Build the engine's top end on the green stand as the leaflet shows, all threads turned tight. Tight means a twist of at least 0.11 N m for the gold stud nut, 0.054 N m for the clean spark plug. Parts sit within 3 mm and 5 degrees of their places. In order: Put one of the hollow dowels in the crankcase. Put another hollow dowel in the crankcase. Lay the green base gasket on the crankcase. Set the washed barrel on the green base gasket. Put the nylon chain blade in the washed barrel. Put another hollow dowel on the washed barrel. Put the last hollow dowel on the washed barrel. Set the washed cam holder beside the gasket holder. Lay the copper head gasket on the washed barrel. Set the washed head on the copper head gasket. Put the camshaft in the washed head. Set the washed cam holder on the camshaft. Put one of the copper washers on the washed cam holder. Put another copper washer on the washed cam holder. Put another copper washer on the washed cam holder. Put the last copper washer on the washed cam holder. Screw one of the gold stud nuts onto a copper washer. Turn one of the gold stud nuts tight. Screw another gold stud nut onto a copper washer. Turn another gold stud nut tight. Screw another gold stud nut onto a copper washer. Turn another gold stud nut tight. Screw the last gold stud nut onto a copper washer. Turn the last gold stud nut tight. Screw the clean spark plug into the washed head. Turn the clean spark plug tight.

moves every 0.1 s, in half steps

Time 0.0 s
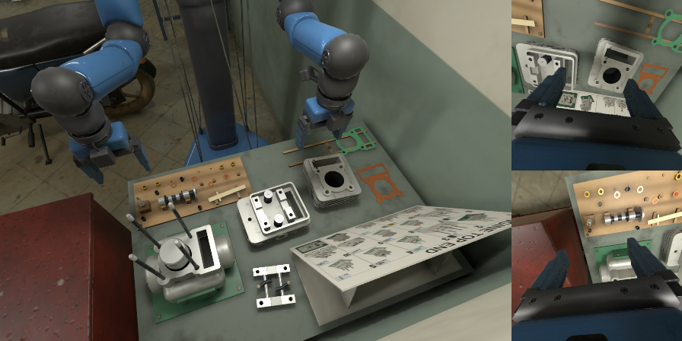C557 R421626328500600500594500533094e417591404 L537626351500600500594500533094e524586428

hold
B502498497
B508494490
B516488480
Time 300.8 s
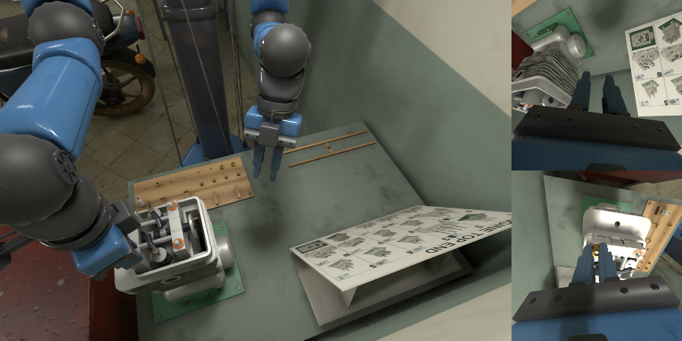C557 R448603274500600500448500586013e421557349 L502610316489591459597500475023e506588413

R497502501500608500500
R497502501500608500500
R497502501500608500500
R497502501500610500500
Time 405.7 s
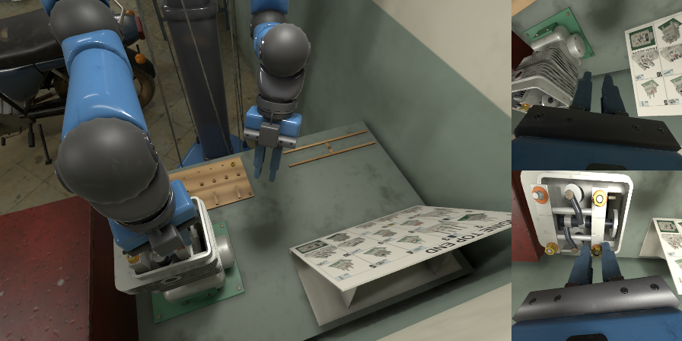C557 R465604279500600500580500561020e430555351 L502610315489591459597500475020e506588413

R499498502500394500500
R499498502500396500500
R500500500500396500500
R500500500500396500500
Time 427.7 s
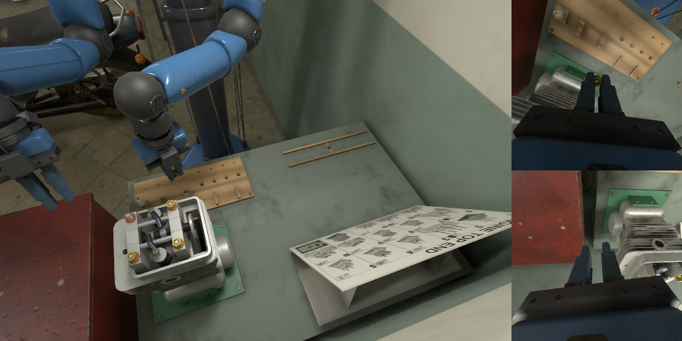C557 R405610301522591464585500552020e397587396 L448626327498600501578501562012e487581396

L457440441500464504500
L459442442498464504500
L462444444498464504500
L466448445500462504500
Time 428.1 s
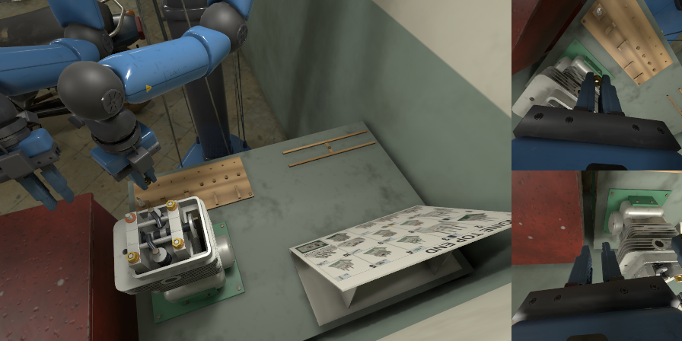C557 R405610301522591464585500552020e397587396 L439614314495600500558503582012e479572383

L471452445501462503500
L480456449499464502500
L488462450499464502500
L500468452500464500500
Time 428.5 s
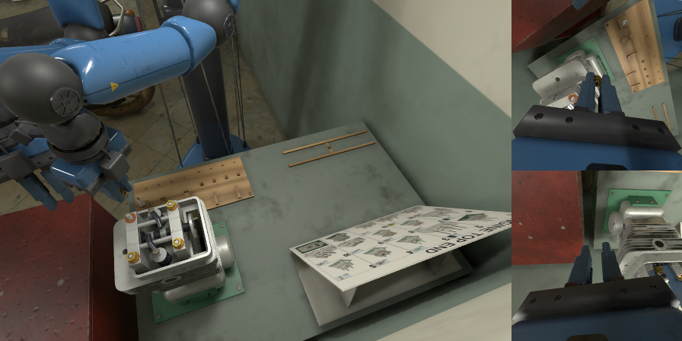C557 R405610301522591464585500552020e397587396 L434604302494600499532503595012e474561372

L511474457502464496500
L521482463502464494500
L529490466502466494500
L529496477502476496500
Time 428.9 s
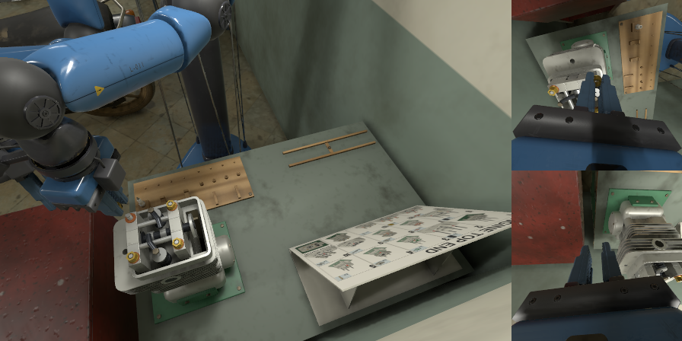C557 R405610301522591464585500552020e397587396 L438600294497600499508501600012e474553365

L522498487500484496500
L513498495
hold
hold
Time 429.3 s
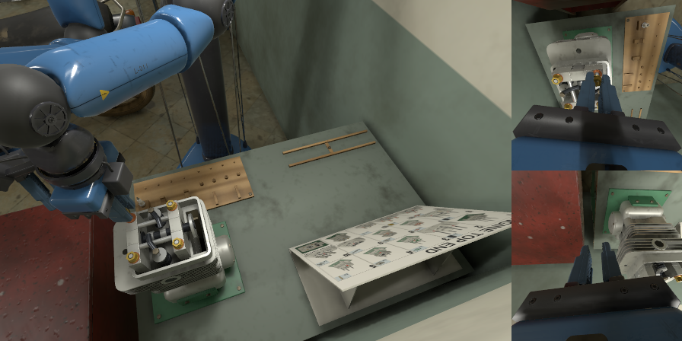C557 R405610301522591464585500552020e397587396 L442600291500600499498501600012e475552363

hold
L500506500
L500512500
L499514502
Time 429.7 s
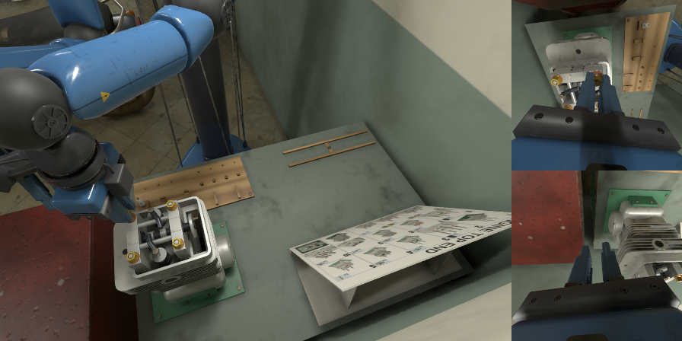C557 R405610301522591464585500552020e397587396 L442601291500600499498501600012e475553364

L499512502
L500508500
L500508500502500501500
L497504501
